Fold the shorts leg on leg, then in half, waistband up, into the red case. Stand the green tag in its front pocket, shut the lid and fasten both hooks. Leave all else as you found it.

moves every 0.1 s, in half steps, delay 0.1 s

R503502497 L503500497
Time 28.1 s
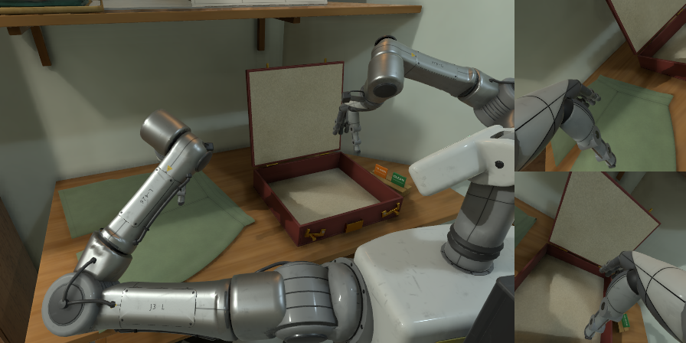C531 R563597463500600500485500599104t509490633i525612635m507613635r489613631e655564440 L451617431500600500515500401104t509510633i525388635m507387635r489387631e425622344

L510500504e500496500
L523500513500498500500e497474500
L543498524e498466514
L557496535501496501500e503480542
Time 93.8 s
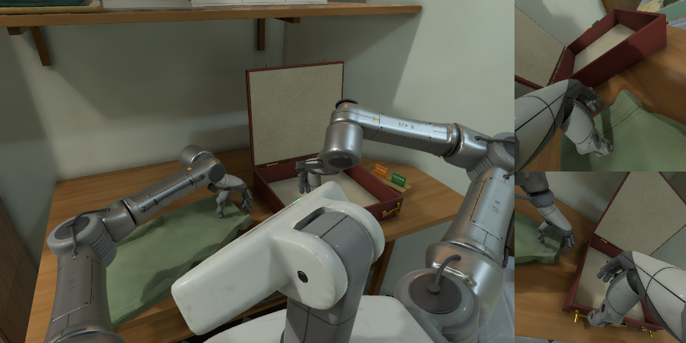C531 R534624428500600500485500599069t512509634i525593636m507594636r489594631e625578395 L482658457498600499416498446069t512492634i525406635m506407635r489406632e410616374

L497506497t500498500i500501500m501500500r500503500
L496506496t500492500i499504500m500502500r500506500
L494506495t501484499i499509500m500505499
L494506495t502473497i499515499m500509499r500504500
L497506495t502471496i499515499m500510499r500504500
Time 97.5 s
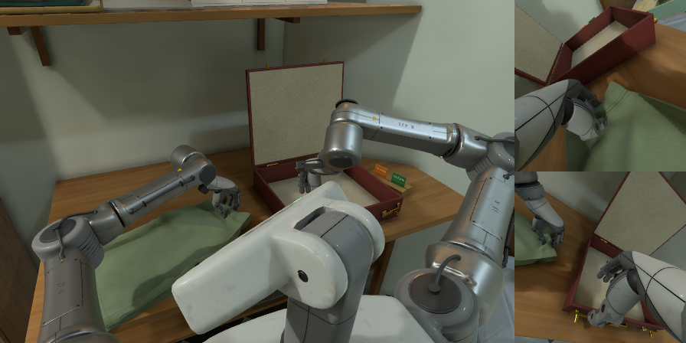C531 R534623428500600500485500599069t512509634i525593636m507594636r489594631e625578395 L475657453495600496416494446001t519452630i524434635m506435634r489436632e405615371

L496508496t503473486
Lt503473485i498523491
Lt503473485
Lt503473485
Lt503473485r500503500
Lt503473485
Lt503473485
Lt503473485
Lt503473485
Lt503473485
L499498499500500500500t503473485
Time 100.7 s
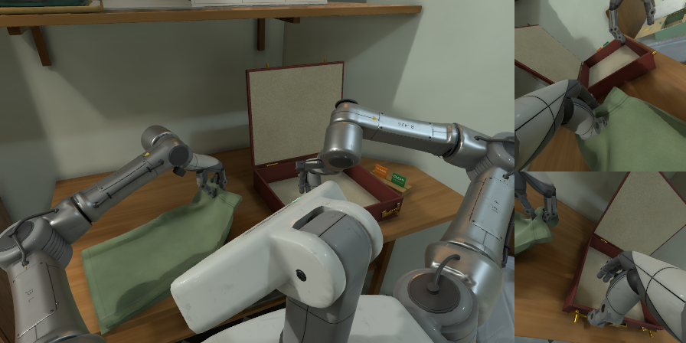C531 R534623428500600500485500599069t512509634i525593636m507594636r489594631e625578395 L468635448508600505417510445000t519451631i519433635m505437634r489440632e393610364

Lt503472484
Lt503472484
L498496496t503472484
L494490495501500499500t503472484
L490480491504500496500t503472484
L485472487505500494500t503472484
L479468484507500493500t503472484
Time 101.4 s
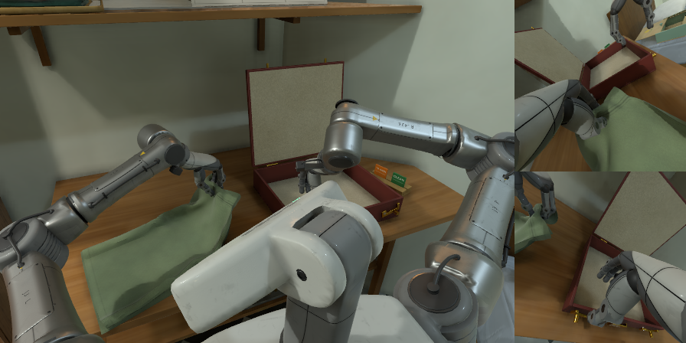C531 R534624428500600500485500599069t512509634i525593636m507594636r489594631e625578395 L466632447510599507417512445000t519451631i519433635m505437634r489440632e392610363

L475466483506500490500t503472484e475496477
L475464480506500490500t503472484
L473466479506500490500t503472484
L473468479506502490500t503472484
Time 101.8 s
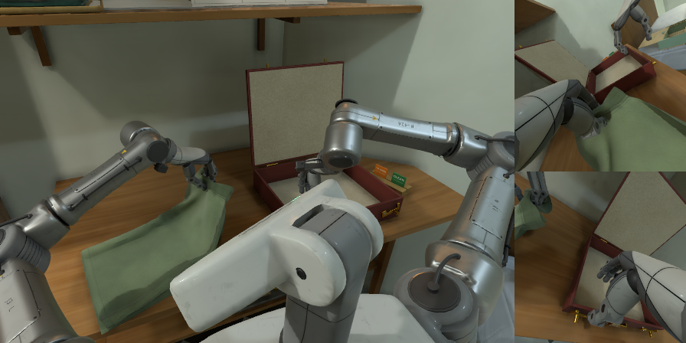C531 R534623428500600500485500599069t512509634i525593636m507594636r489594631e625578395 L461624443518598513419522446000t519451631i519433635m505437634r489440632e384609356

L470472479506502490500t503472484
L469476478505500491500t503473484
L469480478506500490500t503473484
L469482475506500490500t503473485
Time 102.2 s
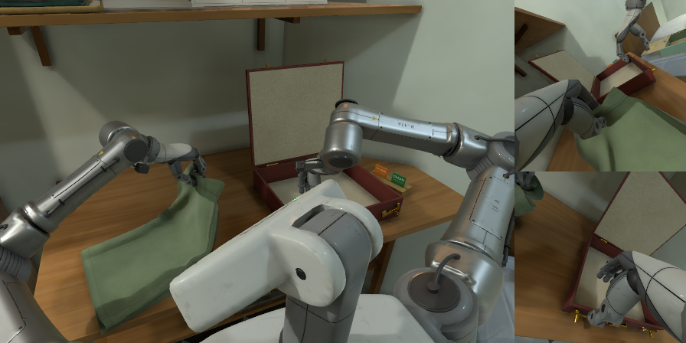C531 R534623428500600500485500599069t512509634i525593636m507594636r489594631e625578395 L455619439525595518420531448000t519451631i519433635m505437635r489440632e378610349

L466484475506500490500t503473485
L464486474508500488500t503473485
L463488473506500487500t503473485
L464488471505500488500t503473485
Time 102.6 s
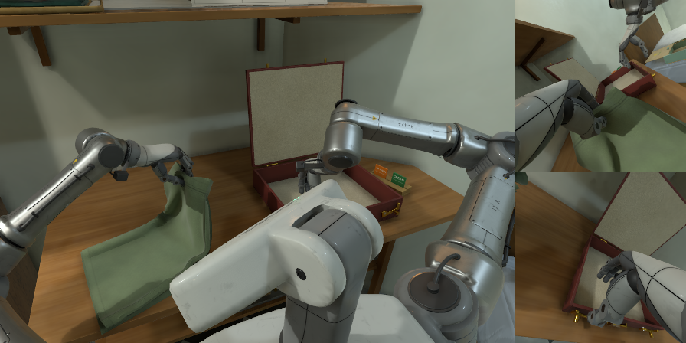C531 R534623428500600500485500599069t512509634i525593636m507594636r489594631e625578395 L448616434532592522423539450000t519451631i519433635m505437635r489440632e374613343

L463488473506500490500t503473485
L461492471506500490500t503473485e478514459
L464494471508502488500t503473485e479516457
L463494473508502488500t503473485
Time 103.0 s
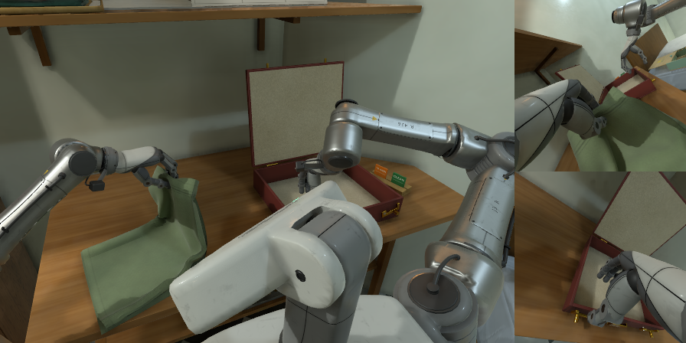C531 R534624428500600500485500599069t512509634i525593636m507594636r489594631e625578395 L440614429540588527427548452000t519451630i519433635m505437635r489440632e368616333

L463498473505500488500t503473485
L464502474505500488500t503473485
L464506474506500490500t503473485
L464510474506500490500t503473485
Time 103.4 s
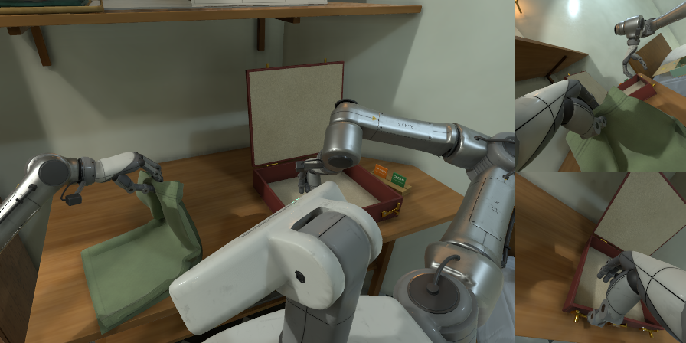C531 R534623428500600500485500599069t512509634i525593636m507594636r489594631e625578395 L431614423548582532432558455000t519450630i519433635m505437635r489440632e364622321

L464514471506500490500t503473485
L464516471506500490500t503473485
L464518474506502490500t503473485
L467520476506502490500t503473485
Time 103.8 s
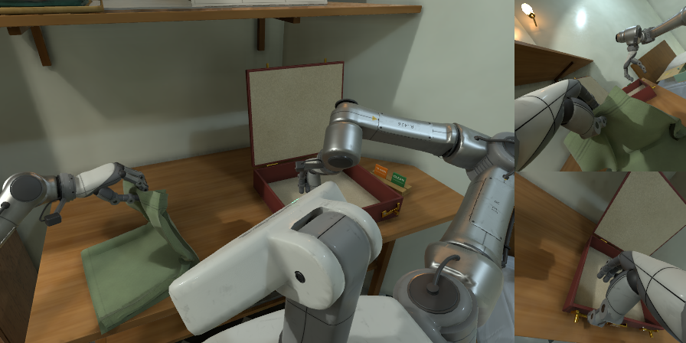C531 R534623428500600500485500599069t512509634i525593636m507594636r489594631e625578395 L424617418553577536436564458000t519450630i519433636m505437635r489440632e363628314

L469522478505500488500t503474485
L469522478505500488500t503474485i503526490
L473522479505500491500t503474485e503526476
L476522479504500496500t503474485m501511495r500501500
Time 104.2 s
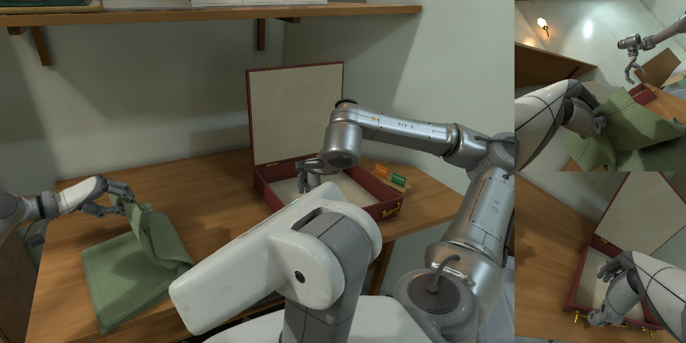C531 R534623428500600500485500599069t512509634i525593636m507594636r489594631e625578395 L417623413560569540442572462000t519450630i526435636m505436635r489440632e363637305

L478524480503502497500t503473485m500512495r500502500
L478528483501502496500t503472485m500512495
L478532483501500496500t503472485
L478534483t503472484
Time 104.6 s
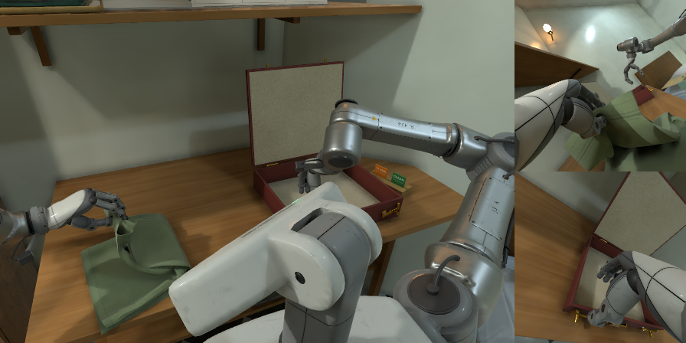C531 R534623428500600500485500599069t512509634i525593636m507594636r489594631e625578395 L412628409562567541444574463000t519450631i528436636m506436635r489441632e364641301

L481534483501502499500t503472484i493523490m500513494r500501499
L484534485503502497500t503472484
L484536488t503472484i495524489
L488532489501500499500t503472484i497526489
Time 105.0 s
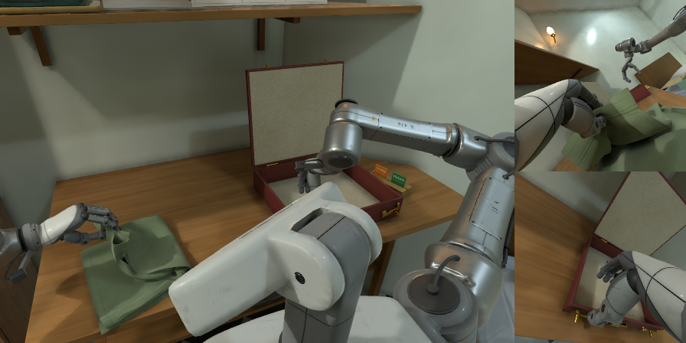C531 R534623428500600500485500599069t512509634i525593636m507594636r489594631e625578395 L407638406564565542445576465000t519450631i527435636m507437635r489442631e366649296

L492522491t503472484i495524489e504510493
L495516493t503471484i490519492m499513494r500501500e501502496
Lt503471484
Lt503471484
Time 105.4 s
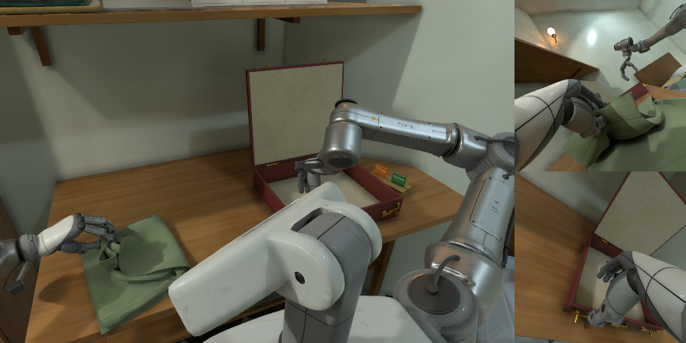C531 R534623428500600500485500599069t512509634i525593636m507594636r489594631e625578395 L406641405564564542446577465000t519449631i530439635m506436636r489443631e367650294

L501498499t503471483i491521490m500514493r500502500
Lt503471483i492522490m500514494
Lt503471483i493524489
Lt503470483i498527488
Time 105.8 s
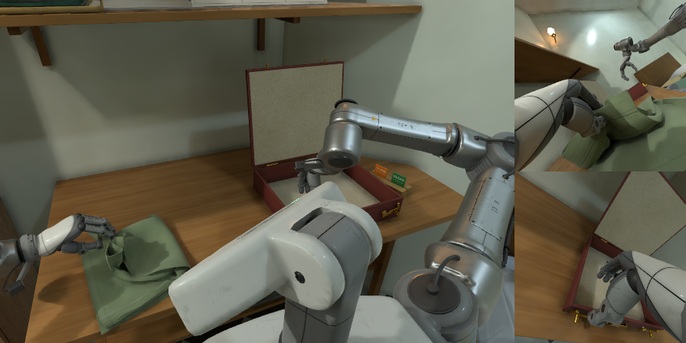C531 R534623428500600500485500599069t512509634i525593636m507594636r489594631e625578395 L406642405564564542446576465000t519450631i523435636m506438636r489444631e367650294

L503496500t503470483
Lt503470483
Lt503470483
L501498499t503470483
Lt503470483
Lt503470483
Lt503470483
L500500497t503470483
L497502495t503470482m500514493
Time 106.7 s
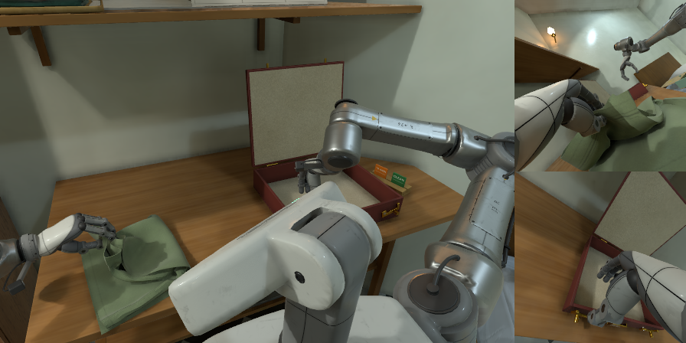C531 R534623428500600500485500599069t512509634i525593636m507594636r489594631e625578395 L406641405564564542446576465000t519449632i527436636m506437636r489444631e367650294

L491506492500500497500t503470482
L488508489t503470482
L487512488t503470483
L485514487t503470483
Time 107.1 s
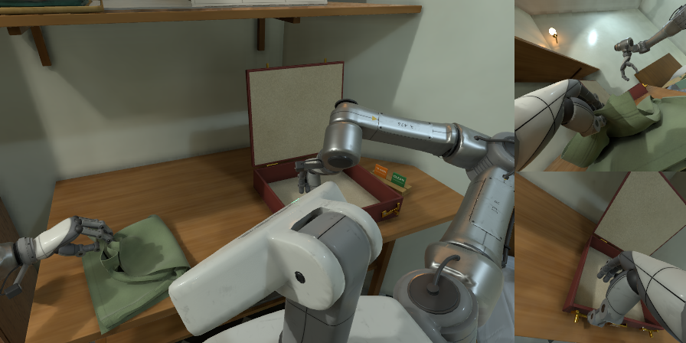C531 R534623428500600500485500599069t512509634i525593636m507594636r489594631e625578395 L404643404565564542447577465000t519449632i527436636m507437636r489444631e367651293

L485514487t503470482
L485516487t503470482
L487516488t503470482
L488514489t503470482
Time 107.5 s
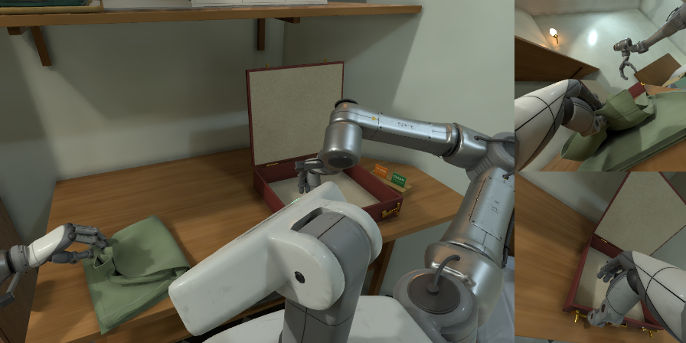C531 R534623428500600500485500599069t512509634i525593636m507594636r489594631e625578395 L401647401565564542447577465000t519449632i527436636m507437636r489444631e368653291

L491512492t503470482
L494508495t503470482
L496504496t503470483
Lt503470483
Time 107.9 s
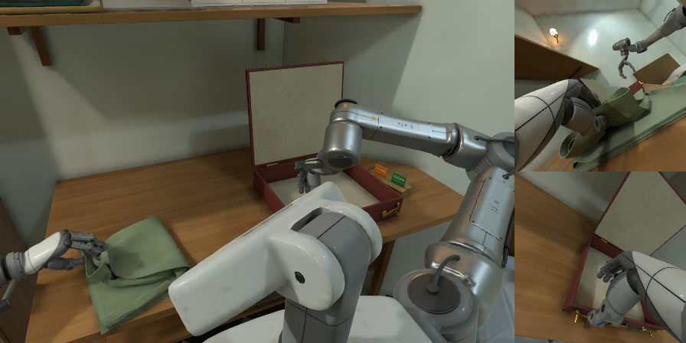C531 R534623428500600500485500599069t512509634i525593636m507594636r489594631e625578395 L398650400565564542447577465000t519449632i527436636m507437636r489444631e368654290

Lt503470482
Lt503470482
Lt503470482
Lt503470482
Lt503470482
Lt503470482
Lt503472484i495524489m499513494
Lt501484492i496517493m499509496r500498500
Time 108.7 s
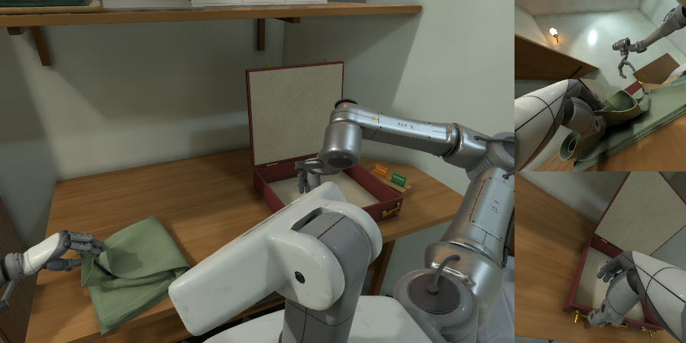C531 R534623428500600500485500599069t512509634i525593636m507594636r489594631e625578395 L398650399565564542447577465000t519449632i526436636m507437636r489444631e368654290

L501496499t499502500i500508497m500503498r500494500
Lt498510502i503503499m501500499r500493500
Lt498511502m501500499
Lt498508502
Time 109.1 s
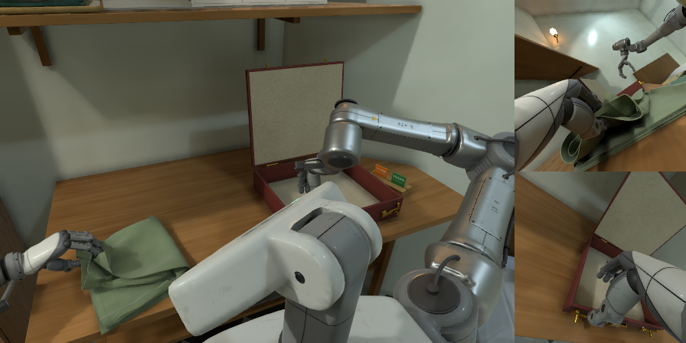C531 R534623428500600500485500599069t512509634i525593636m507594636r489594631e625578395 L398650399565564542447577465004t517458633i525438635m506438635r489438631e368654290

Lt499508501i500497500m500497500r500497500
Lt499507500i500496500m500496500r500496500
hold
Lt500499500
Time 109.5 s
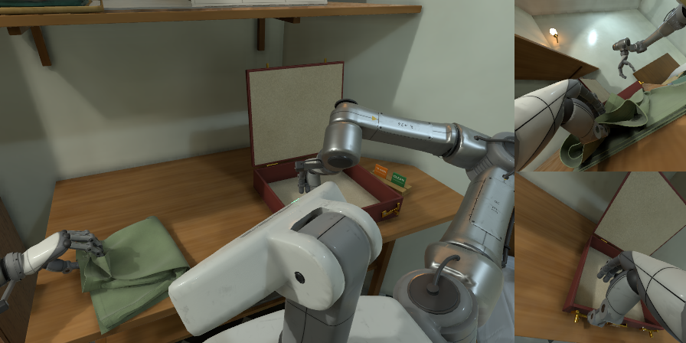C531 R534623428500600500485500599069t512509634i525593636m507594636r489594631e625578395 L398650399565564542447577465018t515469634i525434635m507434635r489434631e368654290

Lt500499500i500497500m500497500r500497500
Lt500500499i500496500m500496500r500496500
Lt500501499r500497500
Lt500501500
Lt500503500i500497500m500497500r500497500
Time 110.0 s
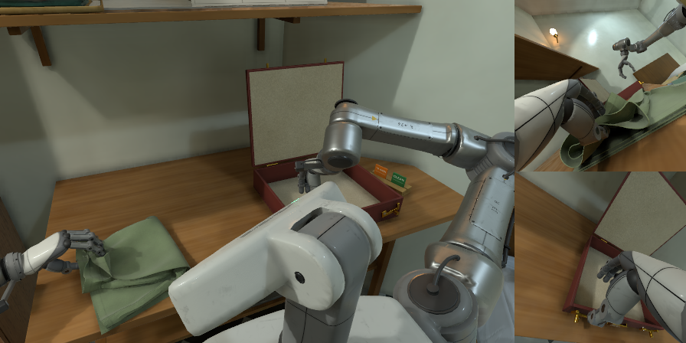C531 R534623428500600500485500599069t512509634i525593636m507594636r489594631e625578395 L398650399565564542447577465022t515469634i525430635m507430635r489430631e368654290

Lt499503500i500496500m500497500r500496500
hold
hold
L501498499499500501500t500501500i500499500m500499500r500499500
L500498497496500504500
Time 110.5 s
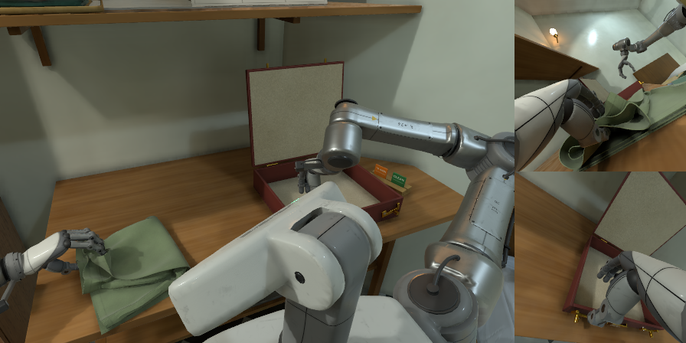C531 R534623428500600500485500599069t512509634i525593636m507594636r489594631e625578395 L398650399565564542447577465028t515471634i525427635m507427635r489426631e368654290

L497496495495500509500
L494496492494500510500
L490498491492500512500t500501500i500499500m500499500
L487498488492500512500
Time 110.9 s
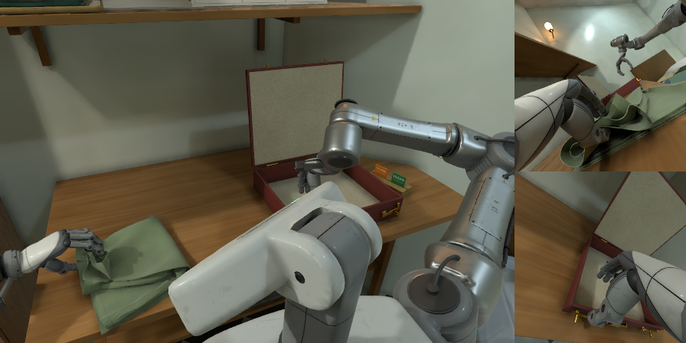C531 R534623428500600500485500599069t512509634i525593636m507594636r489594631e625578395 L397650399561569540443573462029t515472634i525426635m507426635r489425631e367651289

L485498487494500510500e487470494
L484498488495500512500
L482496487492500512500t500501500r500499500
L485498487492500512500
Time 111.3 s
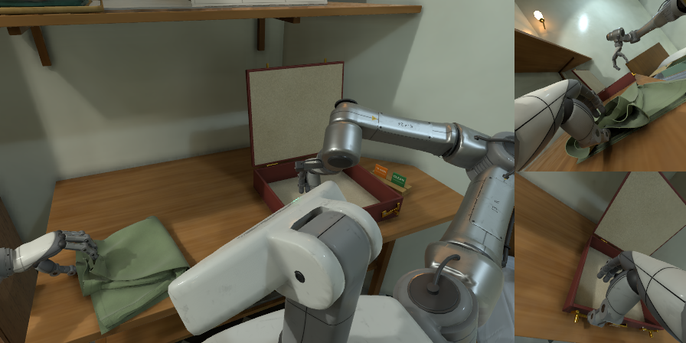C531 R534623428500600500485500599069t512509634i525593636m507594636r489594631e625578395 L393650396555576536437565459031t515473634i525426635m507426635r489425631e364644287

L485498487492500512500i500499500m500499500r500499500
L487496488492500512500
L487492488492500512500t500501500i500499500m500499500r500499500
L487490488494500510500
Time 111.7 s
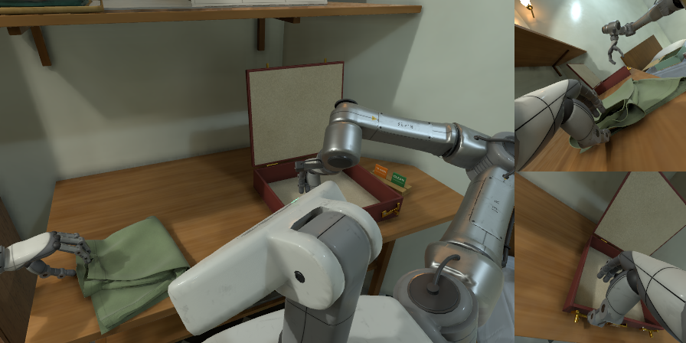C531 R534623428500600500485500599069t512509634i525593636m507594636r489594631e625578395 L389650393547583530431556454033t515474634i525425635m507425635r489424631e361638285

L485488490494500510500t500502500i500499500m500499500r500499500
L487488491492500512500r500499500
L490486491492500512500i500499500m500498500r500499500
L492484491494500510500i500499500r500499500
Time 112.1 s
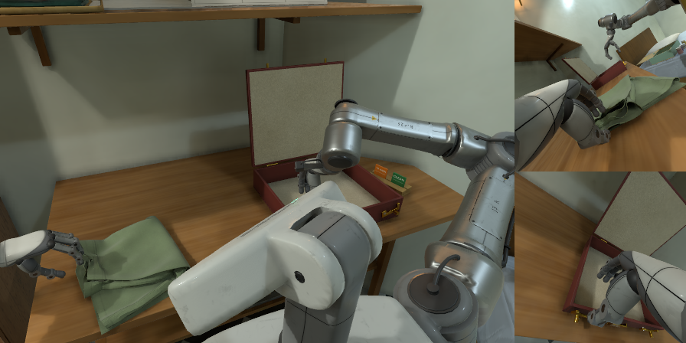C531 R534623428500600500485500599069t512509634i525593636m507594636r489594631e625578395 L385649391541587526427549452035t514475634i525424635m507424635r489423631e360633285

L495482493494500510500t500502500i500498500m500498500r500498500
L500482497494500513500i500498500r500498500
L503480500492500512500t499503500i500497500m500497500r500497500
L503478500494500510500
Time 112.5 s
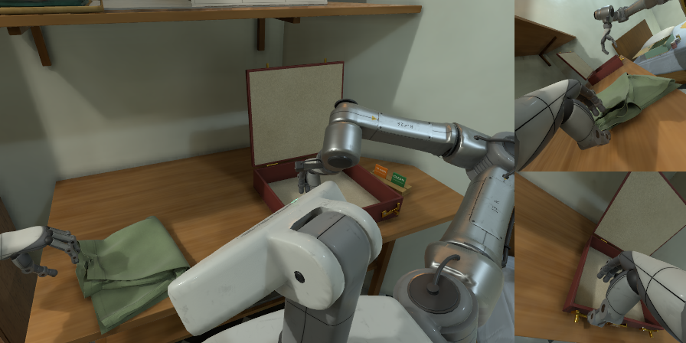C531 R534623428500600500485500599069t512509634i525593636m507594636r489594631e625578395 L383646390533592522423539449039t514477634i525422635m507422635r489421631e359628285

L504474501494500510500t500503500i500497500m500497500r500497500
L506470502494500510500t500503500i500497500m500498500r500497500
L506468502494500510500m500498500
L506466502494500510500t499503500i500497500m500497500r500497500
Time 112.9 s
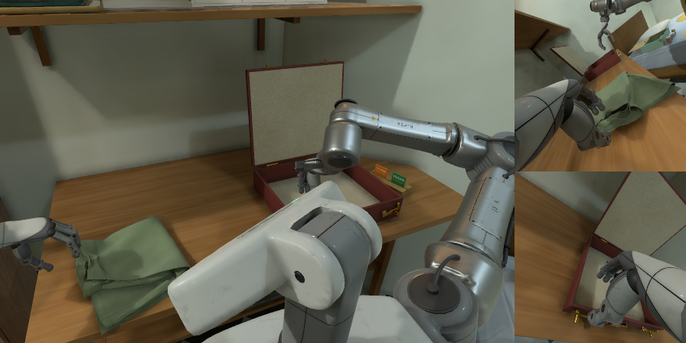C531 R534623428500600500485500599069t512509634i525593636m507594636r489594631e625578395 L384641390526595516421530447046t514480634i525418635m507418635r489418631e358622288

L507462504494500510500
L509458505494500510500t499503500i500497500m500497500r500497500
L512458508492500512500
L513456509494500513500t499504500i500497500m499497500r500497500
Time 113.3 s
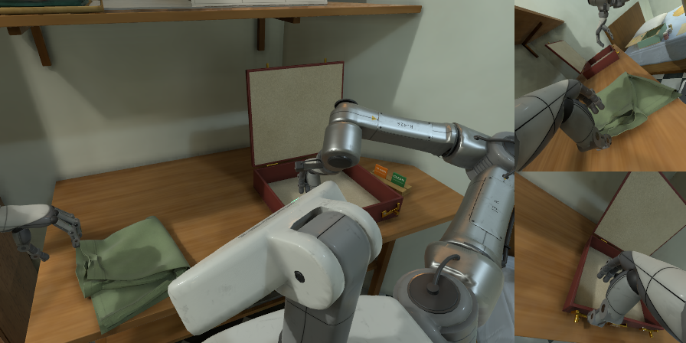C531 R534623428500600500485500599069t512509634i525593636m507594636r489594631e625578395 L385633391518598511418521446052t513483634i525415635m507415635r488414631e357616293

L512462508495500509500
L506478502m500498500
hold
hold
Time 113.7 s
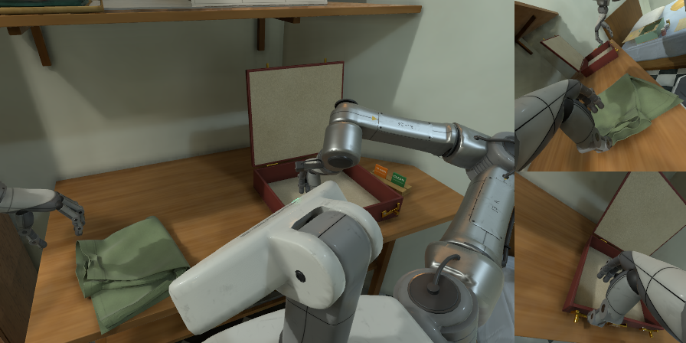C531 R534623428500600500485500599069t512509634i525593636m507594636r489594631e625578395 L386626393512599507417513445058t512487634i525412635m506412635r488412631e357612298

hold
R488500495500504500500 L506498508i500499500r500499500
R472500489500508500500i500501500 L514498518500502503500t500501500m500499500r500498500
R455500484500512500500 L517500529i500499500
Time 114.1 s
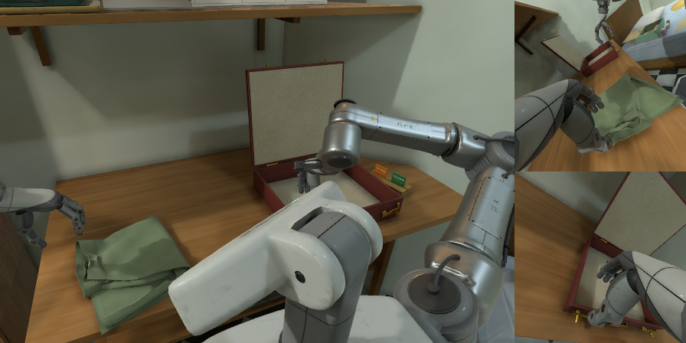C531 R532624427500600500488500599069t512509634i525593636m507594636r489594631e621578399 L387626394511599507417513446059t512487634i525412635m507412635r488411631e357612300

R442498481500514500500t500499500 L521500534499502501500t500501500i500498500m500499500
R432500477500518500500 L525500538499502504500t500501500m500499500r500499500e509500548
R428500473500520500500m500501500r500501500e397492553 L528500541499504504500t500501500m500499500
R428500473500520500500e396470539 L530500542500504503500t500501500i500499500m500498500r500499500
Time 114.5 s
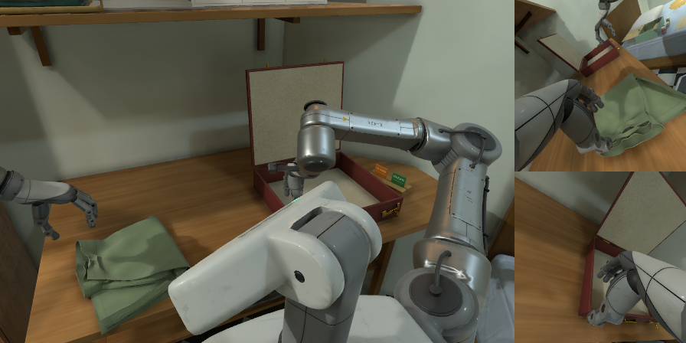C531 R520624424500600499498501600070t512508634i525594636m507594636r489594631e608578407 L391627401509599506416511447061t512488634i525410635m507410635r488410631e359613308

R429502475500520500500t500499500i500501500e398454525 L529502539500502503500t500501500r500499500
R432504474500520500500e400450513 L529504536500502503500t500502500i500498500r500498500
R433502476499520501500e403450505 L528502538500502503500m500499500
R436504478499518501500e406450497 L529504536499504504500t500502500m500498500r500498500
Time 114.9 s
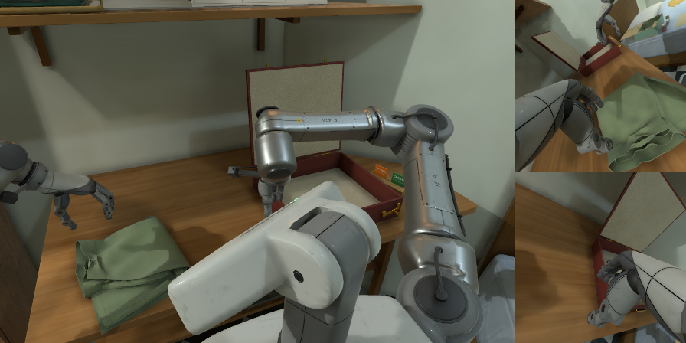C531 R504625418500600499514501599071t511507634i525595636m507595635r489595631e585569413 L397627410508600504415509449064t512489634i525409635m507409635r488408631e362613319

R438506480499518501500i500501500m500501500r500501500e407452490 L529504536
R441506480499520501500e410454484 L529506534500502503500t500502500i500498500
R442504481500520500500e413472487 L529506531499502504500m500499500r500499500
R442506481500520500500e417484488 L529506528500504506500t500502500m500498500r500498500
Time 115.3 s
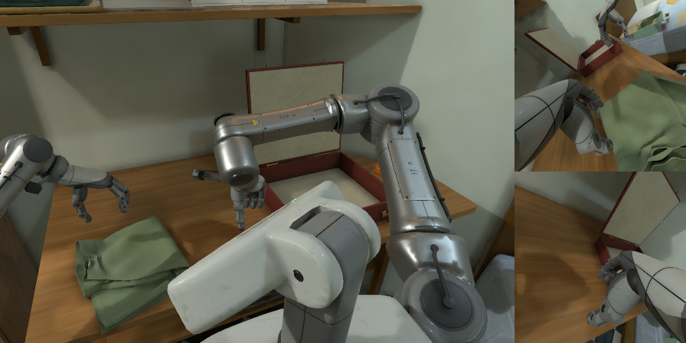C531 R490626414499600498529502596072t511507634i525595636m507595635r489596631e564557411 L402629419506600503413506451068t512491634i525407635m507407635r488406631e366614328

R444508482499520501500t500499500m500501500r500501500e420482482 L529508528
R446508482499520501500e424490483 L529508528500502503500t500502500i500498500
R446510482499520501500t500498500i500501500e428504487 L527508527499502504500m500499500
R449512485501518501500e430504483 L527510524499504504500m500498500r500498500
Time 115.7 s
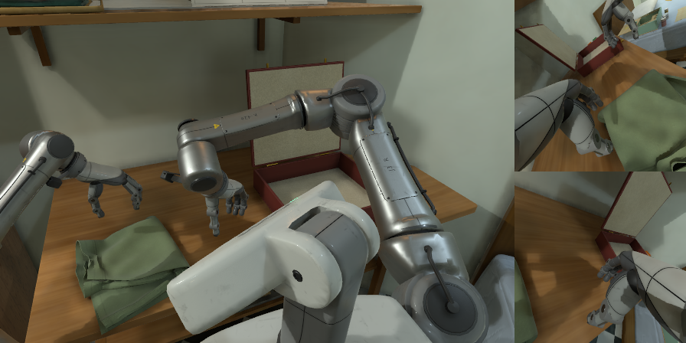C531 R477628410499600498544503590073t511507634i525596636m507596635r489597631e546554407 L408631425503600502412503453071t511493634i525406635m507405635r488405631e370614336

R451512486501518501500e431496476 L528510522t500501500
R452512485499520501500e435504480 L528512520500502503500t500502500i500499500
R452512485499520501500 L527512518500504503500
R455514487499520501500 L527516518499504504500t500501500
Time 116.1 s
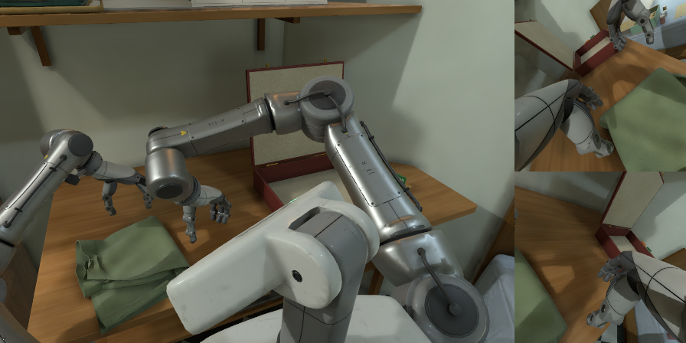C531 R465631407499600497557503582075t511505634i525596636m507596635r489597631e531554403 L414634431501600501411501455074t511494634i525404635m507404635r488403631e374615342

R457518488499518501500e443516479 L528522517499502504500
R460528488500514503500e445510475 L526526515499502504500
R462536488500512503500e446524482 L525530514499502504500
R465544491500510503500 L523532513499502504500
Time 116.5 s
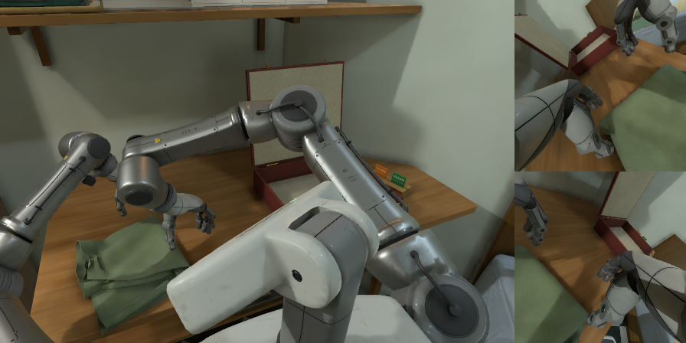C531 R455636404498600497568504573075t511505634i525596636m507596635r489597631e518557398 L419639435498600499410497457075t511495634i525404635m507403635r488403631e377616347

R473546495499508501500 L520532510499502504500
R481538494499506501500 L517524507500502503500
R487526494500504503500 L514516502
R494512495500502503500 L508506499
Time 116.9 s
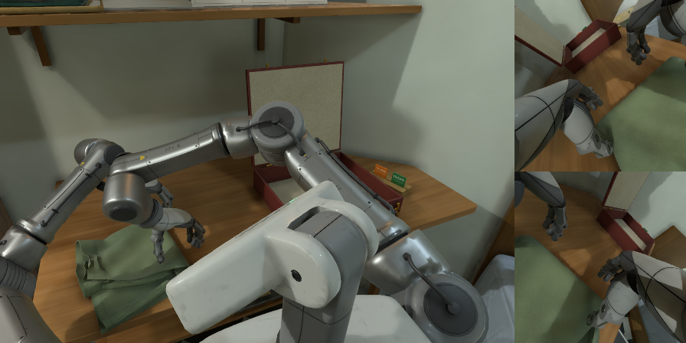C531 R447647403497600496573505568075t511505634i525596636m507596635r489597631e509565396 L423647438495600498409495458075t511495634i525404635m507403635r488403631e380620350

hold
R503498500
hold
hold
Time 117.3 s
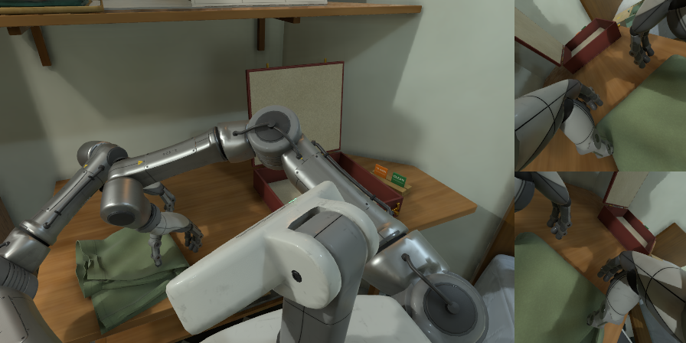C531 R447648403496600496573505568075t511505634i525596636m507596635r489597631e509566396 L423647438495600498409495458075t511495634i525404635m507403635r488403631e381620350

hold
R504498498
R506498500
hold
hold
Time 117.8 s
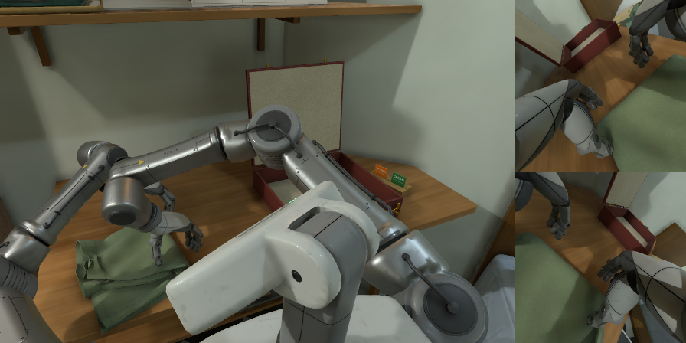C531 R447648403496600496573505568075t511505634i525596636m507596635r489597631e509565397 L423647438495600498409495458075t511495634i525404635m507403635r488403631e380620350

hold
R503498500501500501500t500499500i500501500m500501500r500501500 L504498496499502501500i500499500m500499500r500499500
R501500501t500498500i500502500m500503500r500503500 L507500493497502500500t500501500i500498500m500498500r500498500
R501502501503498503500 L509502490496500499500t500502500
R499504501504498504500t500497499i500503500m500503500r500503500 L511502488494500498500t500501500
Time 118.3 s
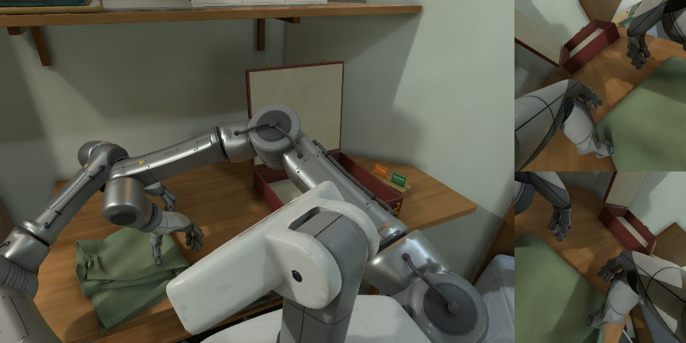C531 R447648403495600497573506568078t511504634i525598636m507598635r489599631e509565397 L424648437495600497409494459077t511496634i525402635m507402635r488402631e381620350

R501504501504498504500 L509504490494502498500t500502500i500498500m500498500r500498500
R503508500504498504500 L508508491496502496500
R503512500 L505512494
R501514499 L503514497t500501500
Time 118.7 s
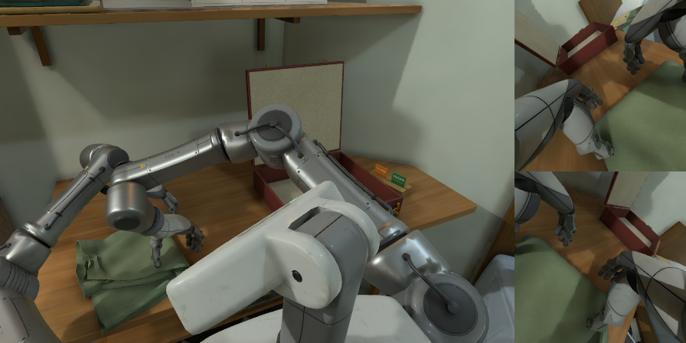C531 R447650404493600500572505569082t511502633i525600636m507600635r489601631e510565397 L426650435497600493408495460081t511497634i525400635m507400635r488400631e381621350

R501516499 L501518499
R503516500 L503518500
R503514500 L503514500
R501510499 L501510499
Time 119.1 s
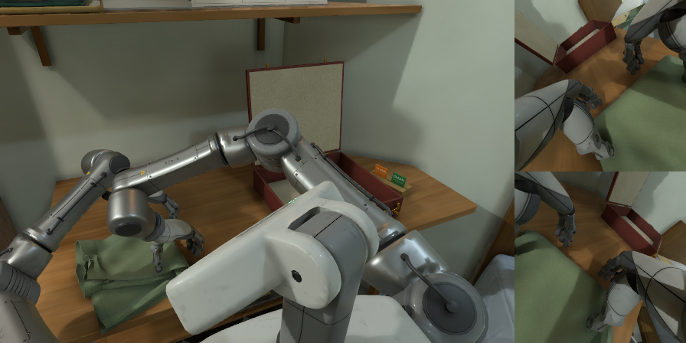C531 R447654404493600500572505569082t511502633i525600636m507600635r489601631e509567397 L426654435497600493408495460082t511498634i525400635m507400635r488400631e381623350

hold
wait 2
Rt500500501
R501502499 L503500500
R501504499 L503504500
